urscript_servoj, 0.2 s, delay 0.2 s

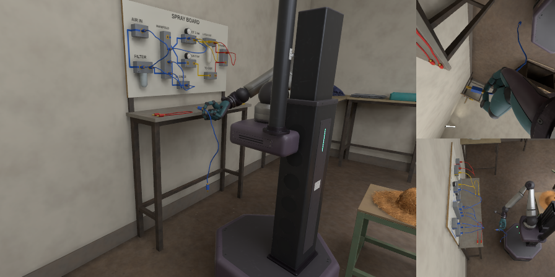R joints 83 60 68 131 19 39 67, 378 99 829, 21 95 25, -3 26 -97, 0, tips 16 37 106, 19 53 108, 7 45 63, -10 43 56, -22 42 51. Torso joints 500. Base. Camera -502 873 996, 71 -66 -25, -68 -74 2
servoj([1.4449, 1.0485, 1.1863, 2.2842, 0.3239, 0.6746, 1.1711])
rq_move(255)
set_thumb([0.016, 0.037, 0.106])
set_index([0.019, 0.053, 0.108])
set_middle([0.007, 0.045, 0.063])
set_ring([-0.010, 0.043, 0.056])
set_little([-0.022, 0.042, 0.051])
set_torso([0.500])
set_base([0.000, 0.000, 0.0000])

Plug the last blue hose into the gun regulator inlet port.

servoj([1.4458, 1.0490, 1.1890, 2.2859, 0.3227, 0.6720, 1.1738])
set_thumb([0.017, 0.041, 0.104])
set_index([0.020, 0.049, 0.105])
set_middle([0.006, 0.045, 0.064])
set_little([-0.021, 0.042, 0.052])
set_torso([0.505])
set_base([0.000, 0.000, 0.0001])
